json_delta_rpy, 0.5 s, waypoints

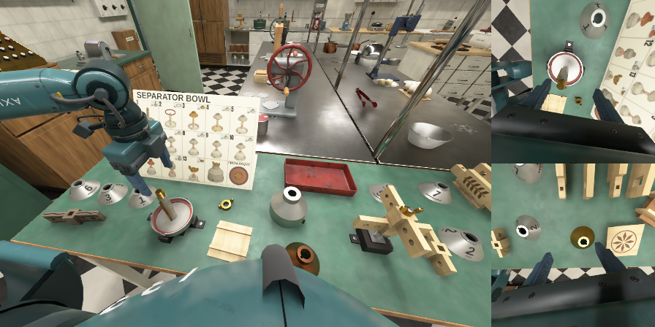R 368 -695 1049, -1 0 -100, 20 -98 0, 80. L 346 262 1053, 0 -1 -100, 100 -6 0, 80. Base. Camera 111 13 1356, 71 11 -69, 15 -99 0

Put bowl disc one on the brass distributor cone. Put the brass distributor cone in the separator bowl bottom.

{"right": {"position": {"x": -28.5, "y": -31.9, "z": -76.6}}, "left": {"position": {"x": 28.3, "y": 90.4, "z": -23.8}, "rotation": {"roll": 0.1, "pitch": 0.0, "yaw": 0.0}, "grip": 0.73}, "base": {"forward": -0.2, "left": 0.1, "turn_left": 0.0}}
